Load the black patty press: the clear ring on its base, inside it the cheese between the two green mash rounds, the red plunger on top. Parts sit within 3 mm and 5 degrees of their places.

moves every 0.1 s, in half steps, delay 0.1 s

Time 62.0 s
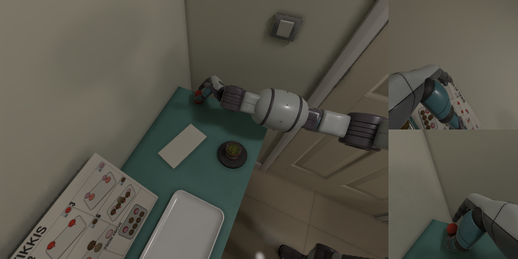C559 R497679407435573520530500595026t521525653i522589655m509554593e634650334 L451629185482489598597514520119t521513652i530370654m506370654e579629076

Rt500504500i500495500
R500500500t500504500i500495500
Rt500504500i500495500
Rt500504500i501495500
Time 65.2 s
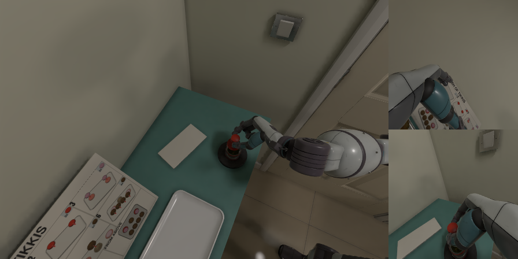C559 R531660334432573508511500599013t521533653i524579655m509555579e671663322 L451629185482489598597514520119t521513652i530370654m506370654e579629076

R502514496
hold
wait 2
R500502500
R500504502
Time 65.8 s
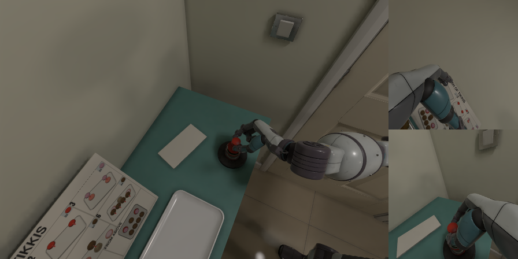C559 R532662333432573507511500599013t521533653i524579655m509555579e672663322 L451629185482489598597514520119t521513652i530370654m506370654e579629076

R500508500
R500510500
R500512500t503518495m500501499
R500512500
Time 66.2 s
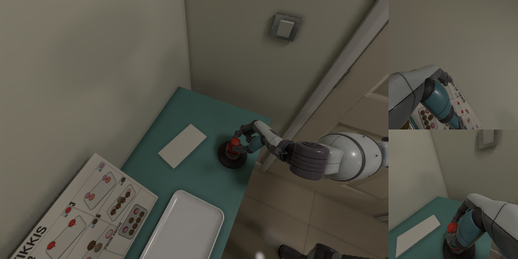C559 R532664334432573507511500599013t521533653i524579655m509555579e673664321 L451629185482489598597514520119t521513652i530370654m506370654e579629076

R500512500e504498504
R500510500
R500508500
R500506500
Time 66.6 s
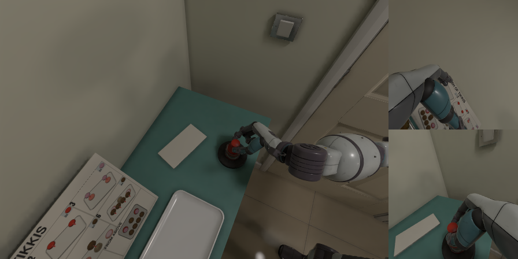C559 R532666334432573507511500599014t522533653i524579655m509556578e673664321 L451629185482489598597514520119t521513652i530370654m506370654e579629076

R500506500
R500498500
hold
hold
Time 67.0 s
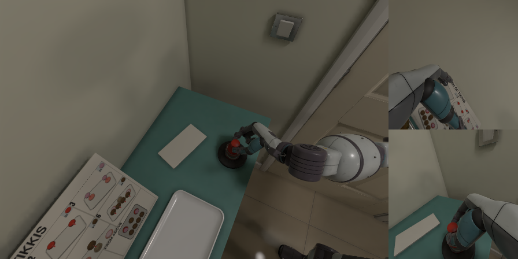C559 R532666333432573507511500599014t522533653i524579655m509556578e673664321 L451629185482489598597514520119t521513652i530370654m506370654e579629076

hold
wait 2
Rt501510498i501490497
Rt500501500i500499500
Rt500499500i500501500
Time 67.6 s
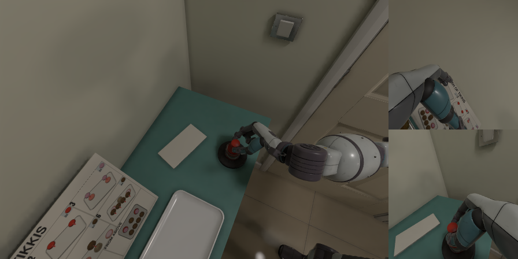C559 R532666334432573507511500599014t522533653i523579655m509556578e673664321 L451629185482489598597514520119t521513652i530370654m506370654e579629076

R500502500
Rt500500499i500501500
Rt500499500
Rt500496500i499504500
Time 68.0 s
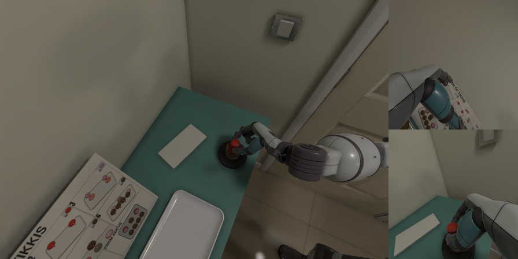C559 R532666333432573507511500599017t522531653i523581655m509556578e673664321 L451629185482489598597514520119t521513652i530370654m506370654e579629076

Rt500491500i499511499m500499506
Rt499489500i498512499m500498509
Rt500489500i499512500m500499510
Rt500492500i499509500m500500507
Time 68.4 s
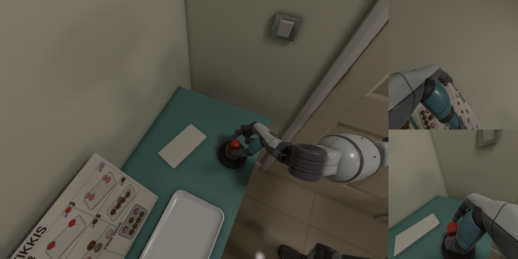C559 R532666334432573507511500599034t521520653i522594654m509554587e673664321 L451629185482489598597514520119t521513652i530370654m506370654e579629076

Rt500496500m500500505
Rt500499500m500500503
Rm500500502
R500494500
R500480500
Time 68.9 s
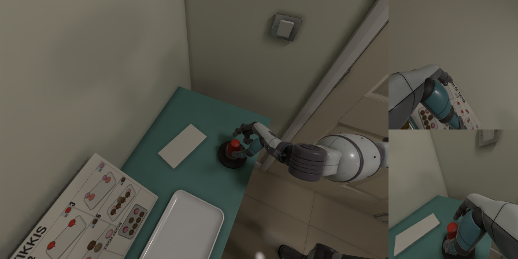C559 R532666334432573507511500599040t522516653i521599654m509554592e673664321 L451629185482489598597514520119t521513652i530370654m506370654e579629076

R506464500
R516450499
R532444497e507488518
R548442494e521484523
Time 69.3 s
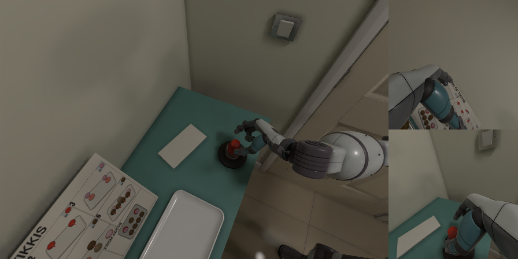C559 R534658333432573507511500599040t522516653i521599654m509554592e673663323 L450629185482489598597514520119t521513652i530370654m506370654e579629076

R558444494e533482521
R562450492e537484515
R558460494
R548472496
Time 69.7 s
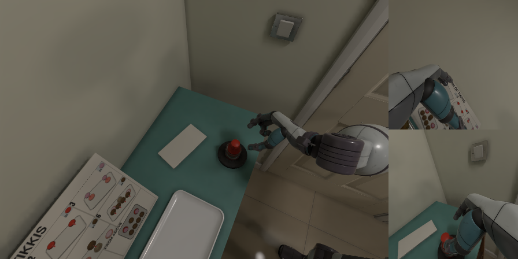C559 R546647332432573507511500599040t522516653i521599654m509554592e681659326 L451629185482489598597514520119t521513652i530370654m506370654e579629076

R532480497
R516490499
R504498498500500498500
hold
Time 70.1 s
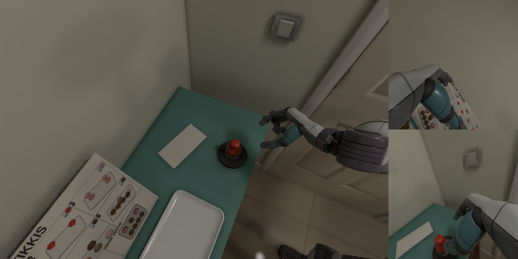C559 R552644331432573507511500599040t522516653i521599654m509554592e684659327 L451629185482489598597514520119t521513652i530370654m506370654e579629076

hold
hold
hold
hold
